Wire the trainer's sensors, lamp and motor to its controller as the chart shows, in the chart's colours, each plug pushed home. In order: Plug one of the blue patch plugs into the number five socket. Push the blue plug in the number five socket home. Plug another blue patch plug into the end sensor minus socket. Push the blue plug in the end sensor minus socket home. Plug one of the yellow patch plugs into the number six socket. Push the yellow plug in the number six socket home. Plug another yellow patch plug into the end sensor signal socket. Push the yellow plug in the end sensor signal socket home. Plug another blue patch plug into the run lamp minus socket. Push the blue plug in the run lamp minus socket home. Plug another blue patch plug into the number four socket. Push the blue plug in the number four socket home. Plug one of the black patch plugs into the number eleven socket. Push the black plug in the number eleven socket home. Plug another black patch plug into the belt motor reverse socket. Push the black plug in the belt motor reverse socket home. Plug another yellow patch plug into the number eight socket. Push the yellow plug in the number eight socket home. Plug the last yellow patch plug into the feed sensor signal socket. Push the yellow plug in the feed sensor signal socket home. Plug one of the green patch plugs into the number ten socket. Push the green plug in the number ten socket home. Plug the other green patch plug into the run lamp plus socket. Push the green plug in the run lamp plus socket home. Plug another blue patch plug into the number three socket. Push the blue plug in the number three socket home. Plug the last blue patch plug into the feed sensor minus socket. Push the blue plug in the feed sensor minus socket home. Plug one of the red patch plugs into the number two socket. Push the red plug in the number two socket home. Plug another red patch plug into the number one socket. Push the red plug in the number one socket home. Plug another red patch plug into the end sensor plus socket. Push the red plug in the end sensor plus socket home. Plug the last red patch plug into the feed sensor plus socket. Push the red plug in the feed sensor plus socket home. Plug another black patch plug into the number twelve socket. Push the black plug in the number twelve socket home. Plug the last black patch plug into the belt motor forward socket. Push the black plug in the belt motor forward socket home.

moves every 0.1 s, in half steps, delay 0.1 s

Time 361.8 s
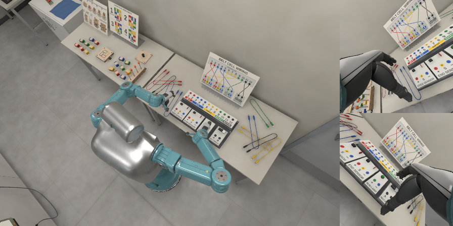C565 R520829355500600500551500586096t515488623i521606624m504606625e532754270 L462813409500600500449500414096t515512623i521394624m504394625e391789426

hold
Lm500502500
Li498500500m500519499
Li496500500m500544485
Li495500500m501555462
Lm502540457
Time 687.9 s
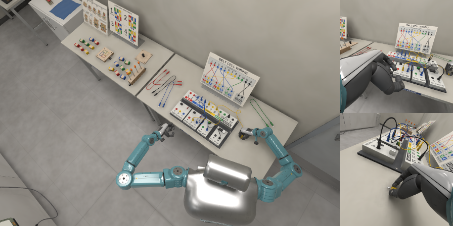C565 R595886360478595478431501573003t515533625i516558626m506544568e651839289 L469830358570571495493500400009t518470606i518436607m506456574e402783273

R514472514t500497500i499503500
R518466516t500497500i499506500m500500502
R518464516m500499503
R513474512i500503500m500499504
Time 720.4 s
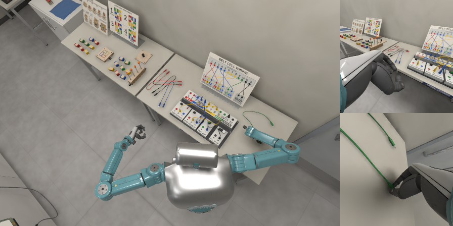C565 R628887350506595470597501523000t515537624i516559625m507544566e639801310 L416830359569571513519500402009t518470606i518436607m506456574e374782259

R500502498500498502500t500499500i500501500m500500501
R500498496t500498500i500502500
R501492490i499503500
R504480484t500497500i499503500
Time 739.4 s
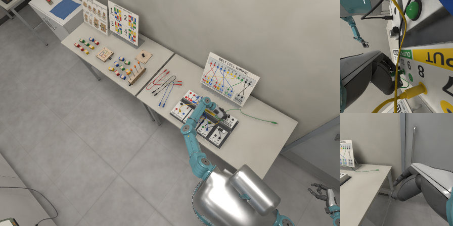C565 R671830264449571549569501572008t515530624i516564626m506543574e652783157 L568872406571565528463501593000t517464605i519442608m506456565e494829357

Lt501505501i499495500m500501508
Li499496500m500501504
L502490500503500494500t500501500m500500503
L504474500505500489500
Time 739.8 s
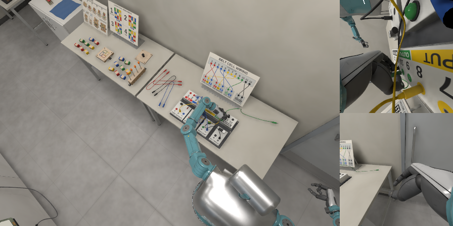C565 R670830264449571548569501572008t515530624i516564626m506543574e652783157 L568872406572564528463500593008t518469606i518436608m506457574e493829356

L502466500508502485500
L500474498508502481500
L500486500506500485500
Li500501500m500500499
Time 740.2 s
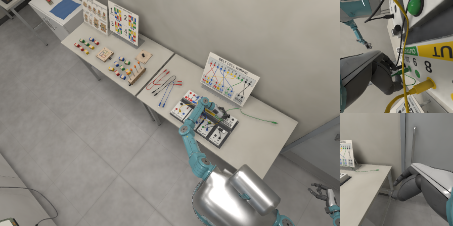C565 R670830264449571548569501572008t515530624i516564626m506543574e652783157 L568867406579554530464500593008t518469606i518436608m506457575e490830355

hold
hold
L502500500t500499500
L502498498498500498500t500495500i501505500
hold
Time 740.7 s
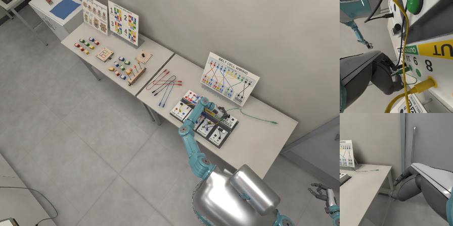C565 R671830264449571548569501572008t515530624i516564626m506543574e652783157 L569866406579553531464500593005t518468606i518438608m506457574e490830355

Li500505500
Li500505500
Lt500499500i500505500
Lt500499500i501505500
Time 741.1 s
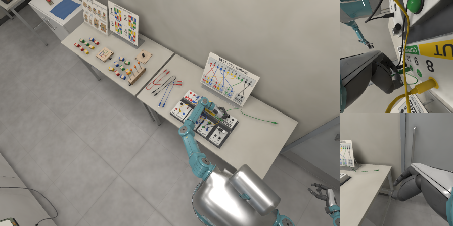C565 R671830264449571548569501572008t515530624i516564626m506543574e652783157 L569866406579553530464501593000t518464606i518443608m506457574e490830355

Lt500498500i501505500
L500504502t500500499i500502499
L500506502t501495497i501506496m500500498
L500510500t501490495i502510494m500500497
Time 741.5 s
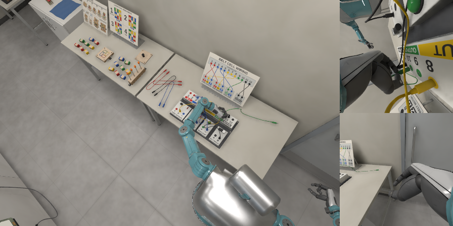C565 R671830264449571549569501572008t515530624i516564626m506543574e652783157 L569866406579553530464501593000t517464606i519446608m506457574e490830355

L500512500t501489495i502511494m500500497
Lm500500497
Lm500500497
L498512502m500500497
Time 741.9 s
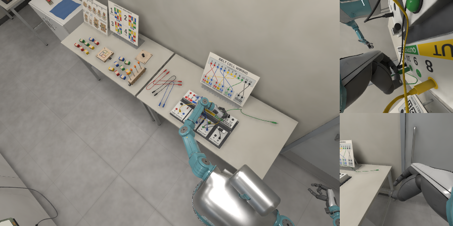C565 R671830264449571549569501572008t515530624i516564626m506543574e652783157 L569866406580552530464501593000t517463606i520446608m506457569e491831355

Lm500500497
hold
L496514502t502489494m500500497
L496518502
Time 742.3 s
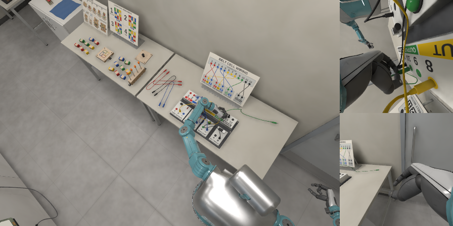C565 R671830264449571549569501572008t515530624i516564626m506543574e652783157 L569866406580552530464501593000t517463606i520446609m506457566e491831355

L494520501
L496522500m500499498
L496522500
hold
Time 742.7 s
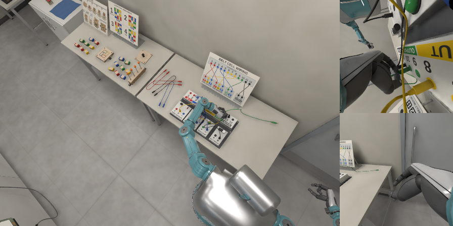C565 R671830264449571549569501572008t515530624i516564626m506543574e652783157 L569868406580552530464501593000t517463606i520446609m506456563e491831355

hold
hold
L500508500t501491495i501510493
L500500500500500500500t501498498i500501497m500500504
L498498500t500505501i499493499m500501509
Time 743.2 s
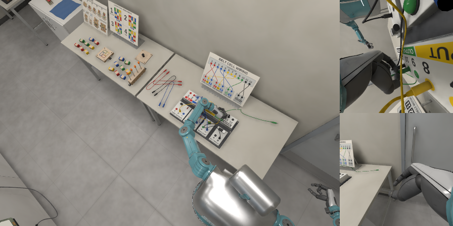C565 R671830264449571549569501572008t515530624i516564626m506543574e652783157 L569868406580552530464501593000t518463606i521446609m506456563e491831355

L496492500t500509502i498489499m500500508
L494478497t500510503i497489500m500500506
L491468495t500505500i497491500m500500504
L485460494t500501499i499497500e474480501
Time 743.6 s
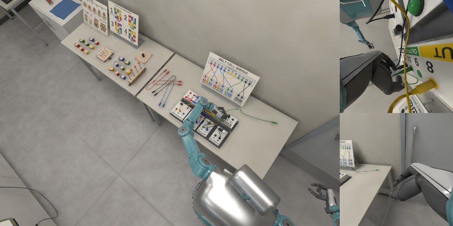C565 R671830264449571548569501572008t515530624i516564626m506543574e652783157 L567864405580552530464501593012t518472608i517434607m506457573e488830354

L482458496i500501501e474476501
L488472497i500502500e484486500
Le496496502
Li500501500
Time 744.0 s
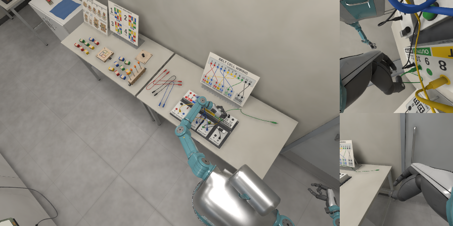C565 R671830264449571549569501572008t515530624i516564626m506543574e652783157 L565858405580552530464501593011t518471607i517434608m506457575e484827354

hold
hold
hold
L483484494
L469466488498500500500t500498499i501503499m500500499
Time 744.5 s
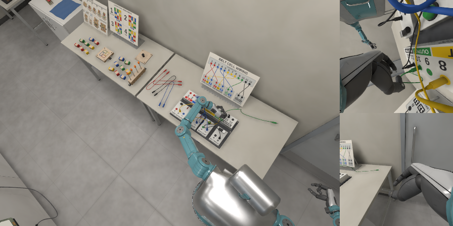C565 R671830265449571548569501572008t515530624i516564626m506543574e652783157 L564857404580552530464501593011t518471607i517435608m506457575e482826354

L477450491492492503500t500499500i500501500m499500500
L502442498483482508500t500498499i500503499m500500499
L526446505473472511500t500500501i500499500m500500501
L539456509467464510500
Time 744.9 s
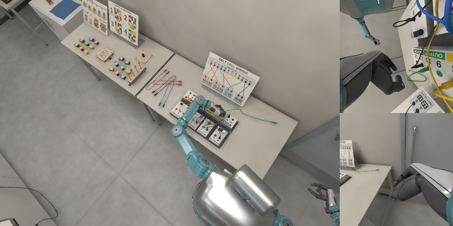C565 R671830264449571549569501572008t515530624i516564626m506543574e652783157 L563846404573559533453509588008t518470606i518437607m506457574e478821354

L541470511465458510500t500501500
L539478511465456508500
L535480512467456506500e501482508
L531480514467456504500m500500499
